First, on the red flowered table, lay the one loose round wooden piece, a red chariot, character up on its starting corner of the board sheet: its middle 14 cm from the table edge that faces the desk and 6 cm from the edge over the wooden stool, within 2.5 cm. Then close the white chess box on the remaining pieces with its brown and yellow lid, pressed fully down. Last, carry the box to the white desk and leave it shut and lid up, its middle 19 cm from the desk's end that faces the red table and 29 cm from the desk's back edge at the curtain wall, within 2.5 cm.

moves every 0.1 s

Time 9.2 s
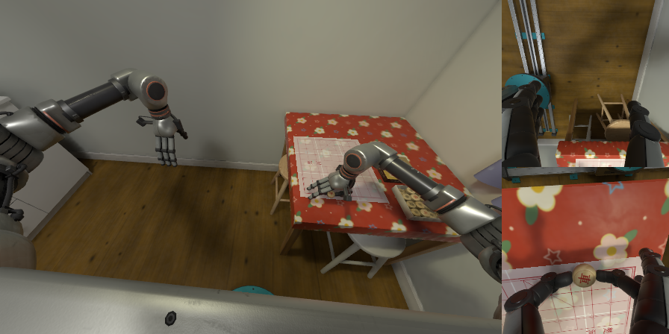C550 R582656344493600500401493508029t500474628i523584642m500521630r477584643e636595275 L430612369500600500515500599126t500576645i523426647m500426647r477426647e372560310 E505550

R452500519500500499500i500495503
R456502517
R467508513i500496502r500498501
R479514508
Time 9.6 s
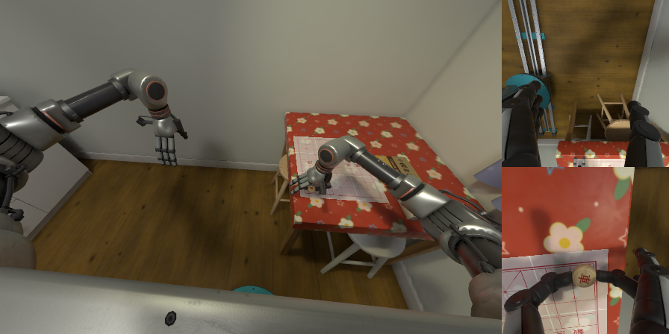C550 R565658351495600500400495508029t500474628i523580645m500521630r477582644e624599287 L430612369500600500515500599126t500576645i523426647m500426647r477426647e372560310 E505550

R491514504
R497511501
hold
hold
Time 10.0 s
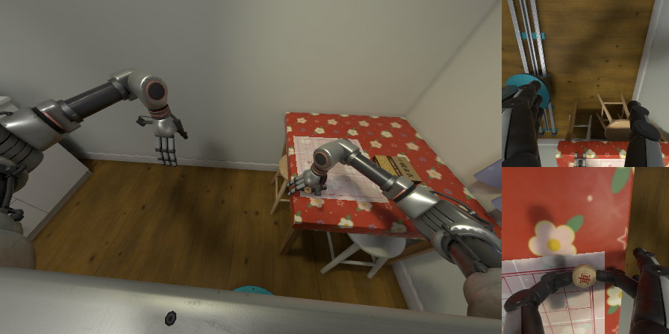C550 R564662351494600500401494508029t500474628i523579645m500521630r477581644e621602288 L430612369500600500515500599126t500576645i523426647m500426647r477426647e372560310 E505550

hold
Rt500503500m500496499 L487504501
Rt500501500m500499500 L473508503
R500494500t500499500m500501500 L462511504
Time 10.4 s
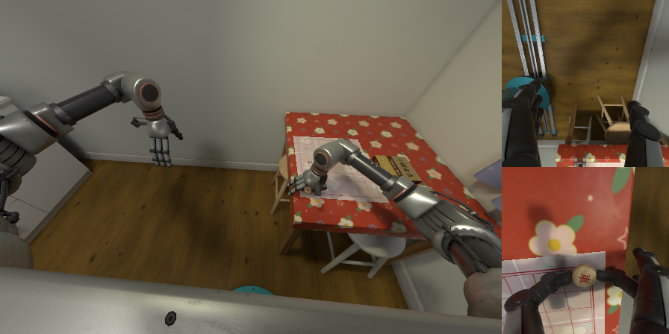C550 R564662351494600500401494508030t500474629i523579645m500522630r477581644e621601288 L422615370500600500515500599126t500576645i523426647m500426647r477426647e369560307 E505550

R500486500500500501500t500498499m500502499 L455513504
R500476500500500503500t500497499m500502499 L453514504
R498468499500500505500t500497500m500502500 L453514504
R492462498501500506500t500496500i500510495m500505500r500509495 L453514505
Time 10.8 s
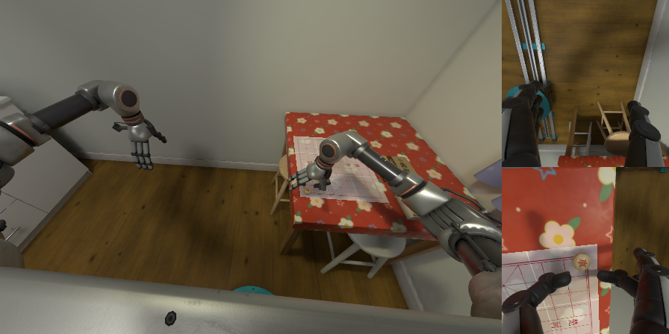C550 R563650351489599501401489508035t500471628i523579645m500524630r477581644e624599288 L401621372500600500515500599126t500576645i523426647m500426647r477426647e362561299 E505550

R485461496500500506500t500498501i500514492m500505501r500513492 L453515505
R476465495500500507500i500515491r500513492 L452515504
R468470493500500509500i500512492r500510493 L452514504
R463476492500500510500i500511491r500508493 L453514504e495499493
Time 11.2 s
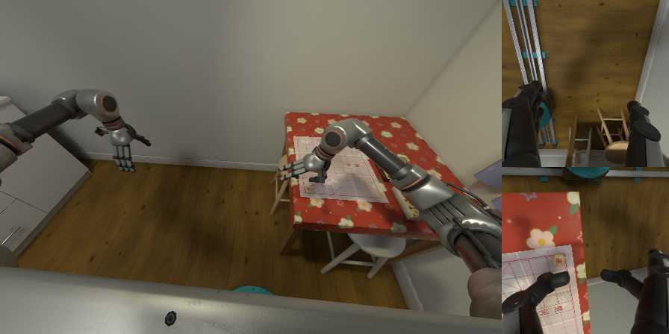C550 R551635349477597502403477508041t500469629i523595635m500528630r477596635e623596290 L380627374501600499515500599126t500576645i523426647m500426647r477426647e359563294 E505550

R461480491500500510500i500508493 L454514505
R460482491501500511500i500506495r500504497 L453514505
R460483491501500512500 L453514505
R464484491501500513500 L455513504
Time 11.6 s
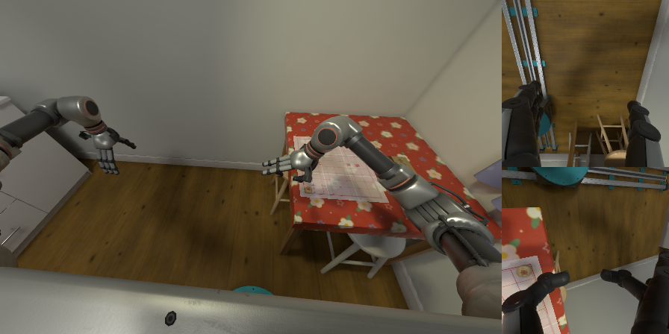C550 R533627345461592504408461508042t500469629i523603629m500528631r477598633e617600293 L359633376501600500515500599126t500576645i523426647m500426647r477426647e359564294 E505550

R470486493501500514500r500504496 L458513504
R477490494501500515500r500504496 L466510504
R485493497501500514500 L475508503
R493497498501500509500r500502498 L487504502
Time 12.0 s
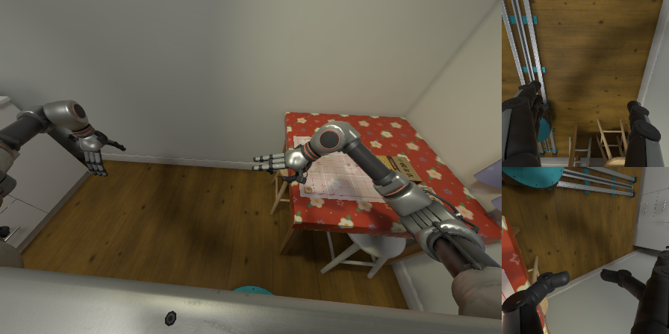C550 R524622342444583505418444507042t500469629i523603629m500528631r477598633e615605290 L345638377501600500515500599126t500576645i523426647m500426647r477426647e361566297 E505550

hold
R500500500 L500500500
Rr500502498
Rr500507493
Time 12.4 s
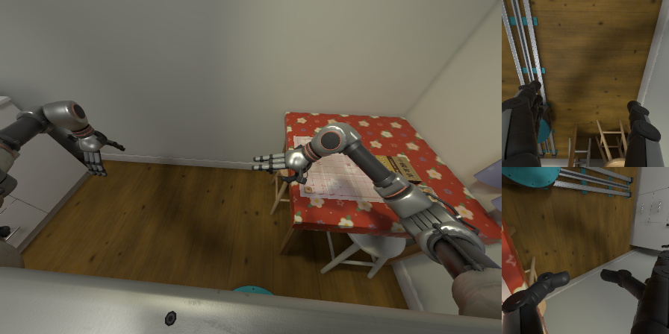C550 R523622342443582505419442507042t500469629i523603629m500528631r477596635e616606289 L345638377500600500515500599126t500576645i523426647m500426647r477426647e361566297 E505550

Rt500495506i500496503m500505506r500504497
Rt500484513i500488509m500519514r500495503
Rt500466517i500481513m500535516r500487509
Rt500464512i500476514m500539510r500480512
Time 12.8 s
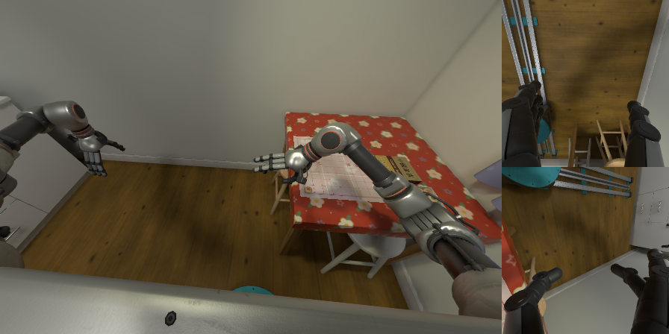C550 R523622342443582505419442507087t500449644i523590639m500554646r477590639e615606289 L345638377500600500515500599126t500576645i523426647m500426647r477426647e361566297 E505550

Ri500481510r500481509
Rt500482499r500487506
hold
Rm500501500r500498501
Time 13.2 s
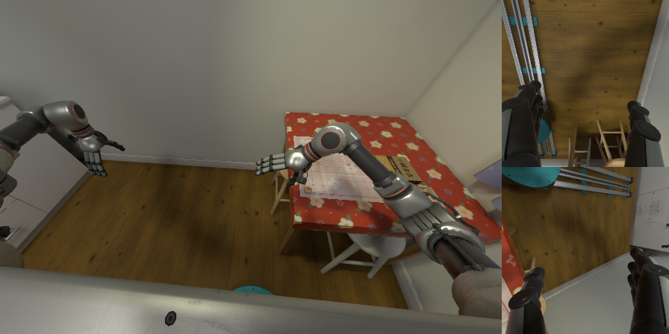C550 R523622342443582505419442507126t500426645i523574646m500573647r477575646e615606289 L345638377500600500515500599126t500576645i523426647m500426647r477426647e361566297 E505550

hold
Lt500504498i500495498m500495498r500495498
Lt500514492i500486493m500486493r500486493
Lt500522484i500479487m500479487r500479487
Lt500523482i500480487m500480487r500480487
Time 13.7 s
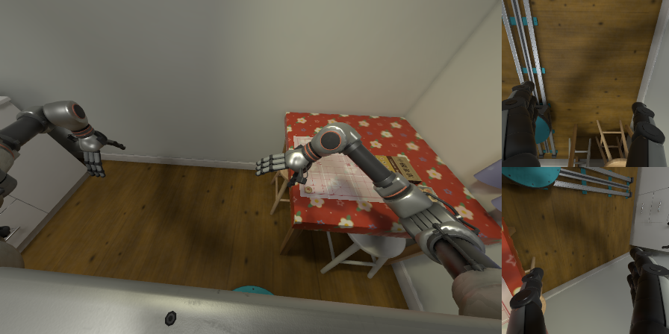C550 R523622342443582505419442507126t500425645i523574647m500574647r477574647e615606289 L345638377500600500515500599126t500585640i523415641m500415641r477415641e361566297 E505550

Lt500518485i500483487m500483487r500483487
hold
Li500494495m500494495r500494495
Lt500502498
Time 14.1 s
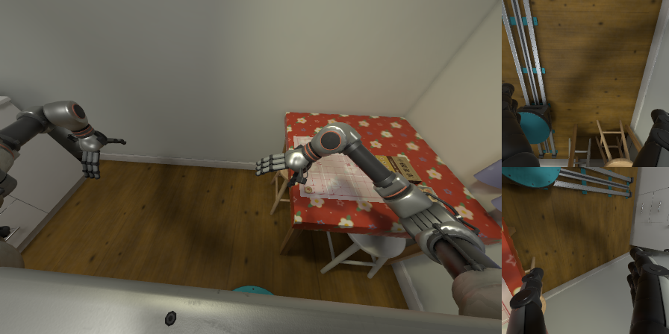C550 R523622342443582505419442507126t500425645i523574647m500574647r477574647e615606289 L345638377500600500515500599126t500602626i523399630m500399630r477399630e361566297 E505550

hold
B500499496
B500499490
B500498483
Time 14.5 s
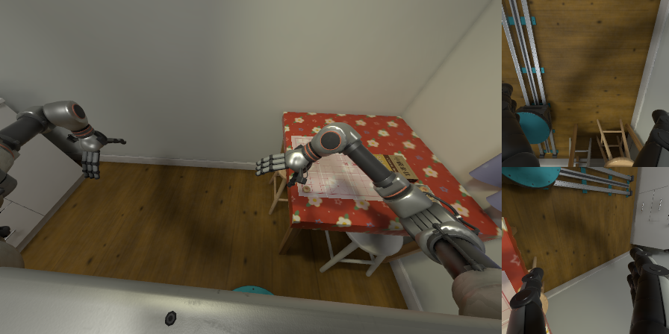C550 R523622342443582505419442507126t500425645i523574647m500574647r477574647e615606290 L345638377500600500515500599126t500602625i523399629m500399629r477399629e361566296 E505550

B500496476
B500495469
B500494463
B501493457
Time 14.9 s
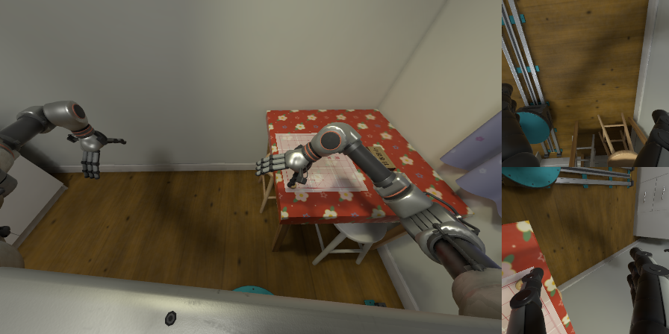C550 R523622342443582505419442507126t500425645i523574647m500574647r477574647e614606291 L345638377500600500515500599126t500602625i523399629m500399629r477399629e360566295 E505550

B501492451
B501491445
B502491440
B502490435
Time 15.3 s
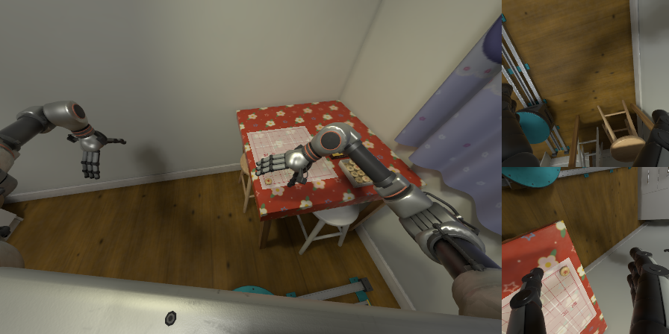C550 R523622342443582505419442507126t500425645i523574647m500574647r477574647e613606292 L345638377500600500515500599126t500602625i523399629m500399629r477399629e359566293 E505550

B503489431
B504488428
B505488425
B506488422
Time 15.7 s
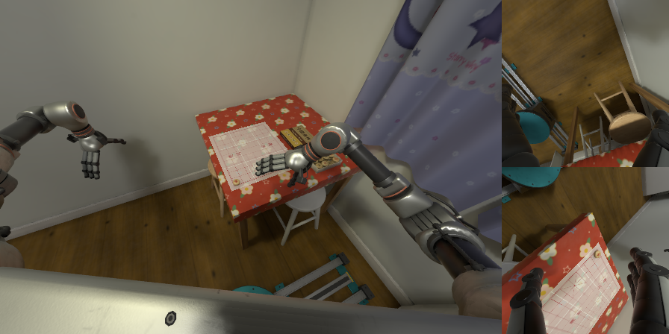C550 R523622342443582505419442507126t500425645i523574647m500574647r477574647e613606293 L345638377500600500515500599126t500602625i523399629m500399629r477399629e359566292 E505550

B506488420
B507488418
B508489417
B509490417
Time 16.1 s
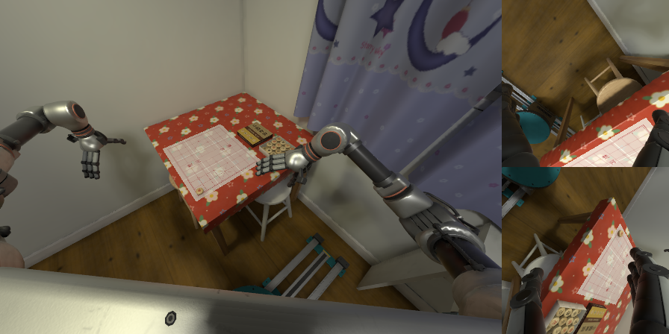C550 R523622342443582505419442507126t500425645i523574647m500574647r477574647e613606293 L345638377500600500515500599126t500602625i523399629m500399629r477399629e358566292 E505550

B509490418
B509491419
B509492421
B509493423
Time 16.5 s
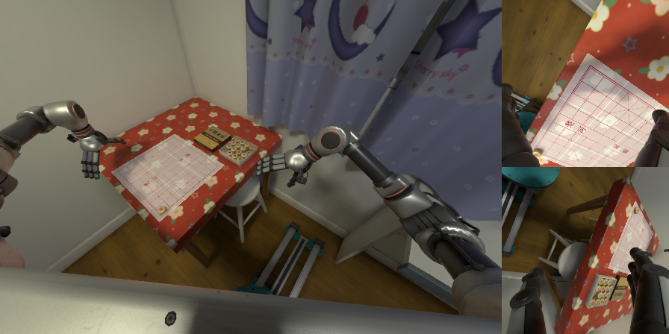C550 R523622342443582505419442507126t500425645i523574647m500574647r477574647e613606292 L345638377500600500515500599126t500602625i523399629m500399629r477399629e359566292 E505550

B509495425
B508495428
B508496433
B508497437
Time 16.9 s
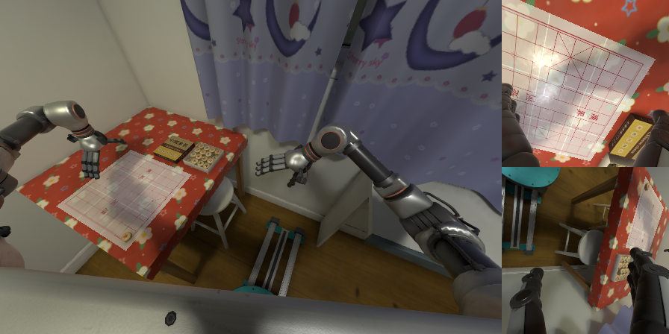C550 R523622342443582505419442507126t500425645i523574647m500574647r477574647e613606292 L345637377500600500515500599126t500602625i523399629m500399629r477399629e359566293 E505550

B506497442
B506498447
B505499453
B504499459
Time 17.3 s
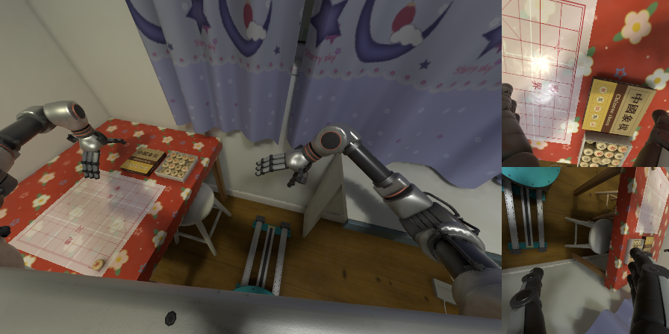C550 R523622342443582505419442507126t500425645i523574647m500574647r477574647e614606291 L345638377500600500515500599126t500602625i523399629m500399629r477399629e360566295 E505550

B503500465
B503500471
B502499478
B502500486
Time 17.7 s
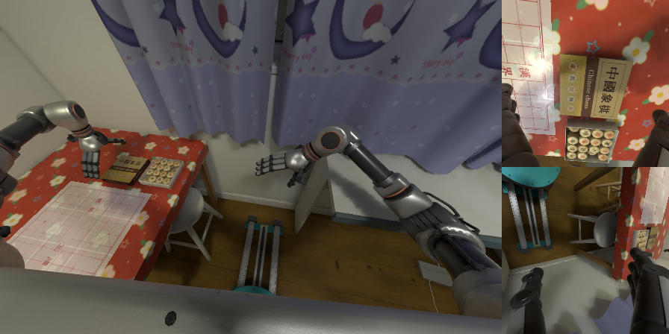C550 R523622342443582505419442507126t500425645i523574647m500574647r477574647e616606289 L345638377500600500515500599126t500602625i523399629m500399629r477399629e362566297 E505550

B501500493
hold
hold
hold
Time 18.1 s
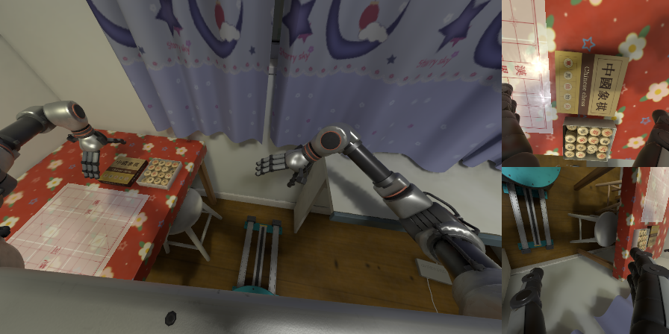C550 R523622342443582505419442507126t500425645i523574647m500574647r477574647e616606290 L345638377500600500515500599126t500602625i523399629m500399629r477399629e361566297 E505550

hold
hold
L500508501t500495505i500506504m500506504r500506504
L501518501
L502527502t500495505
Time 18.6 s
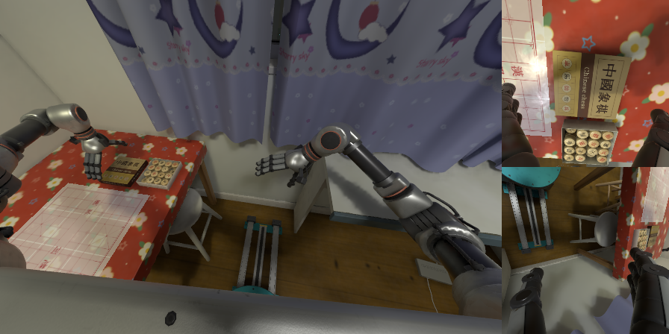C550 R523622342443582505419442507126t500425645i523574647m500574647r477574647e615606290 L345641377500600500515500599126t500600628i523402632m500402632r477402632e362568298 E505550

L501533503t500496503i500501501m500501501r500501501
L501532503500501500500t500489507i500506503m500506503r500506503
L502528502t500496503i500501500m500501500r500501500
L501521501t500491506i500503502m500503502r500503502
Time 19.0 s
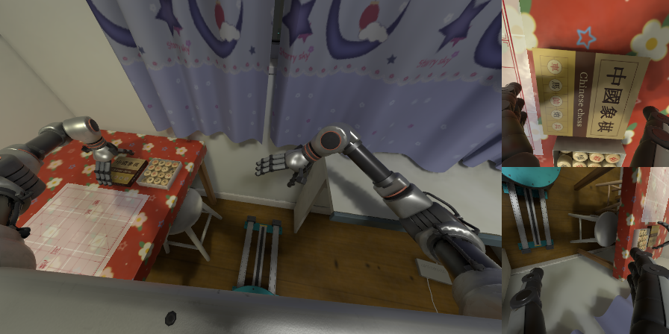C550 R523622342443582505418442507126t500425645i523574647m500574647r477574647e615606289 L346655378501600499516501599126t500592633i523407635m500407635r477407635e367575302 E505550

L500514501t500503498i500498499m500498499r500498499
L500507500
L500502500i500499499m500499499r500499499
Lt500503498
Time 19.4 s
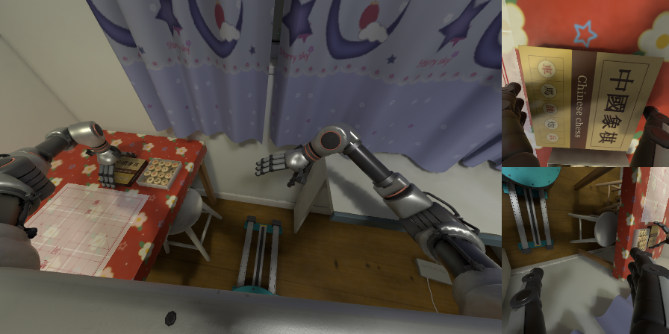C550 R523622342443582505419442507126t500425645i523574647m500574647r477574647e615606289 L346659379500600500516500599126t500594632i523406634m500406634r477406634e369577303 E505550

Lt500499502i500502501m500502501r500502501
Lt500492506i500507505m500507505r500507505
Lt500488509i500512508m500512508r500512508
Lt500485510
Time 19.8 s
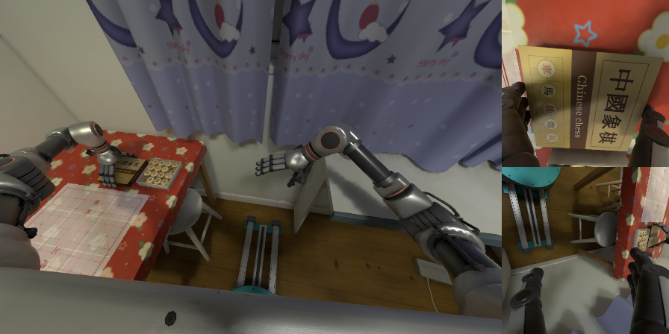C550 R523622342443582505419442507126t500425645i523574647m500574647r477574647e615606289 L346659379500600500516500599126t500588637i523413639m500413639r477413639e369577303 E505550

Lt500487508i500512508m500512508r500512508
Lt500494503i500502501m500502501r500502501
Lt500483508i500509504m500509504r500508504
Lt500470511i500515506m500515506r500515506
Lt500465511i500518507m500518507r500518507
Lt500464511i500519507m500519507r500519507
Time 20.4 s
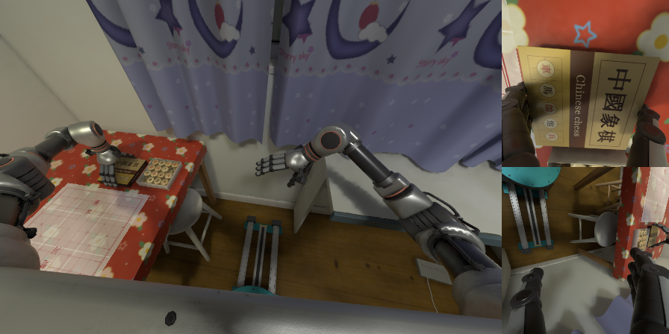C550 R523622342443582505419442507126t500425645i523574647m500574647r477574647e615606290 L346658379500600500516500599126t500584640i523416640m500416640r477416640e369577303 E505550

hold
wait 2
R491504501501502507500t500506500i500494500m500494500r500494500 L500490500
R481509502503503515500t500511500i500489500m500489500r500488500 L501477500499500500500
R471514503504503518500t500512500i500488500m500488500r500488500 L505464500499500499500
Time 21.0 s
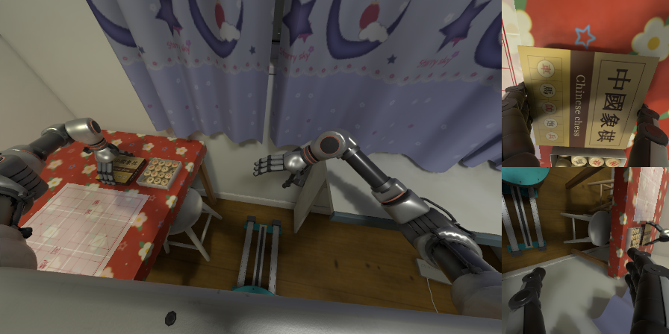C550 R519624343434575508425434508121t500430646i523568647m500568647r477568647e615610286 L346654379500600499516501599126t500584640i523417640m500417640r477416640e367574301 E505550

R464517504504504518500t500510500i500489500m500489500r500489500 L513459499499500499500
R457519505504504518500t500507500i500489500m500489500r500489500 L528473498498500499500
R454520506504504518500t500506500i500489500m500489500r500489500 L544490498498500498500
R453521507504505518500t500506500i500489500m500489500r500489500 L551499498
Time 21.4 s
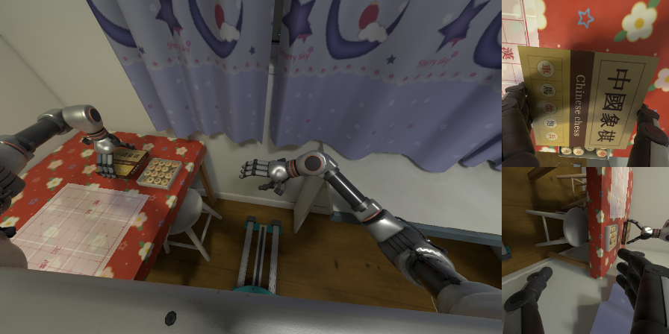C550 R501632345417554515446416507098t500440646i523555647m500555647r477555647e603624278 L358642378501600498516502599126t500584640i523417640m500417640r477416640e363568298 E505550

R453522506504505518500t500507500i500489500m500489500r500489500 L553502498498500499500
R453522505504505518500t500507499i500489500m500489500r500489500 L554502497498500498500
R454521505504505518500t500508499i500489500m500490500r500490500 L552503497
R457519505504504518500t500509499i500495500m500495500r500495500 L544504498498500498500
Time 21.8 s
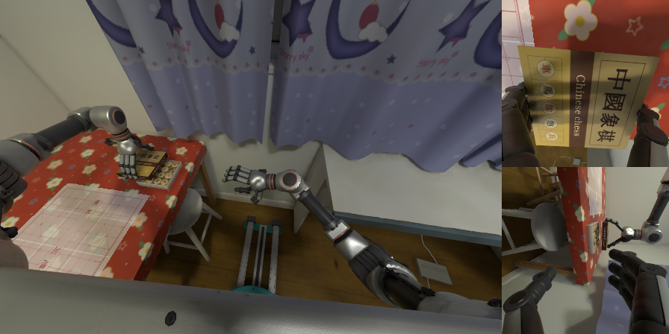C550 R480640348407529523471404505078t500447645i523542647m500542647r477542647e583636269 L381643377503600497516503599126t500584640i523417640m500417640r477416640e363569299 E505550

R463517504504504518500t500510500i500496500m500496500r500496500 L534506499
R471514503504505517500t500510500 L521509499
R479511502504505516500t500499500 L509510499499500499500
R489506500502504510500t500503500i500496500m500496500r500496500 L503506499
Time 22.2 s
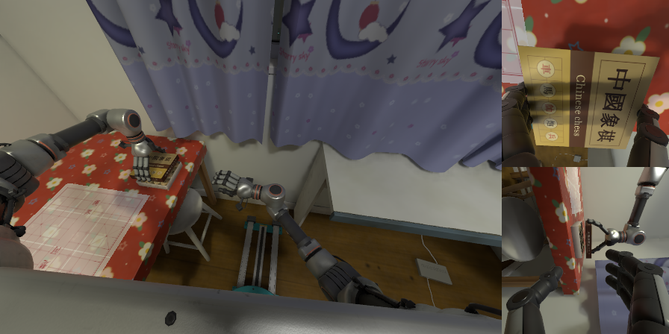C550 R467646350404503528497400500066t500456645i523539647m500539647r477539647e561641260 L391646376504600495516505599126t500584640i523417640m500417640r477416640e366571301 E505550

R496502500t500503500i500499500m500499500r500499500 L501502500499501499500
hold
Rt500505500
Rt500502500i500499500m500499500r500499500 L500501500
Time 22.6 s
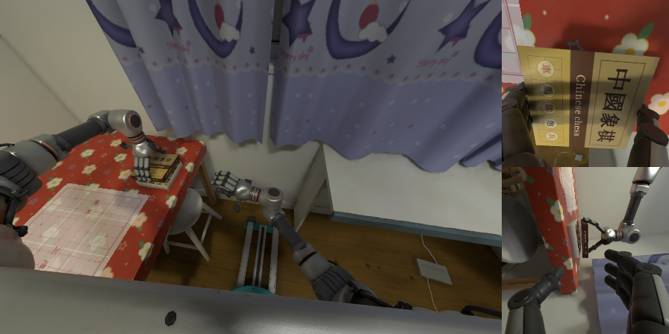C550 R466646350405500530500400500062t500458645i523537647m500537647r477537647e559641258 L391647376505600494517506598126t500584640i523417640m500417640r477416640e366572302 E505550

Ri500500499m500500499r500500499 L499505501
Rt500501500i500501500m500501500r500501500 L499508502
Ri500501500r500501500 L500507502501500500500
Rm500501500 L500505500
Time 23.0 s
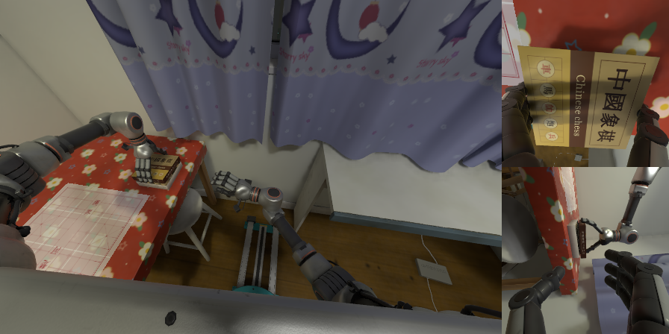C550 R466646350405500530500400500061t500459645i523538647m500538647r477538647e559641258 L391649377505600494517505598126t500584640i523417640m500417640r477416640e367573302 E505550

L501503498
L502501496
L503500496
L503501496t500467511
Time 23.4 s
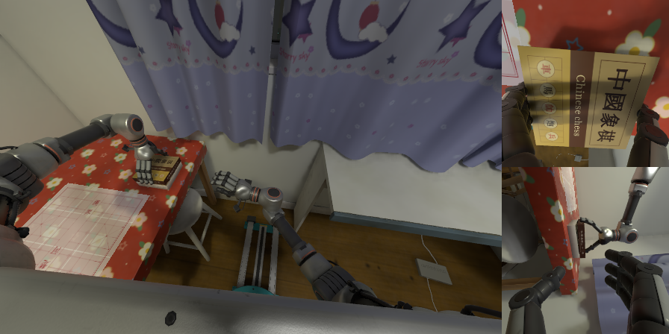C550 R466646350405500530500400500061t500460645i523538647m500538647r477538647e559641258 L392650376505600495517505599126t500584640i523417640m500417640r477416640e366573301 E505550

L502503497
L501504498501500500500
L501504499503500501500
L501505499503500502500
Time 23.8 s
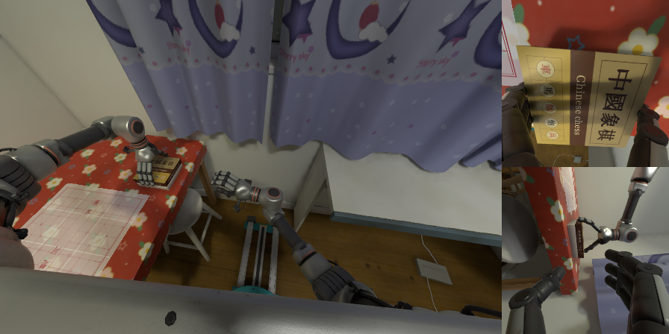C550 R466646350405501530500400500061t500460645i523538647m500538647r477538647e559641258 L392652375504600497517502599126t500585639i523417640m500417640r477417641e365573300 E505550

L500507499502500501500
L500509500502500501500
L500509500
L500508500
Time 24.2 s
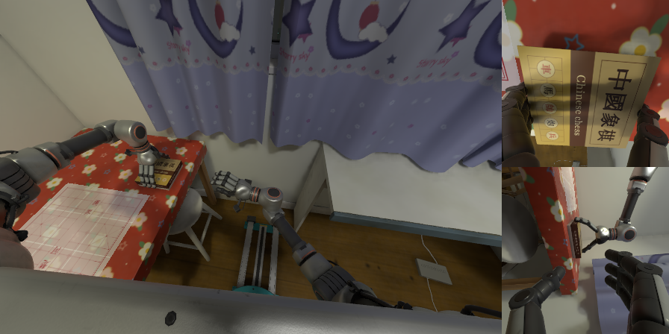C550 R466646350405501530500400500061t500460645i523538647m500538647r477538647e559641258 L393655375502600500517500599126t500585639i523417640m500417641r477417641e365574299 E505550

L500508500
L500508500
L500507500
hold
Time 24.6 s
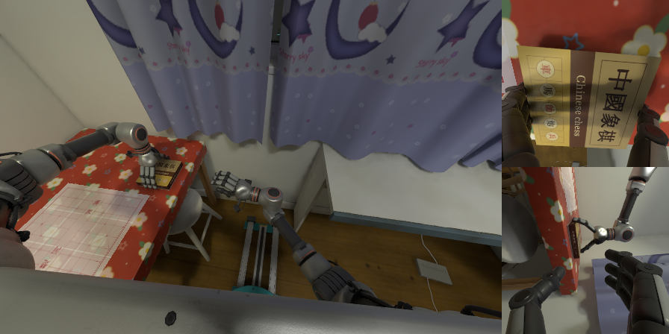C550 R466646350405500530500400500061t500460645i523538647m500538647r477538647e559641259 L392657375502600500516500599126t500585639i523417640m500417640r477417640e366575300 E505550

L500504500
L500501500
hold
hold
hold
